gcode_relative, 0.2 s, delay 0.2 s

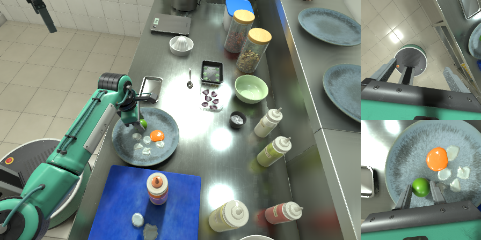R 591 -431 44, 20 -13 -97, -52 -86 1, 42. L 493 -91 304, 0 0 -100, 0 -100 0, 110. Camera 435 -794 672, 38 38 -84, 78 -62 7

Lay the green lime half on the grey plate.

T1 G91 G1 X0.0 Y0.0 Z0.0 A0.0 B0.0 C0.0 S39.4
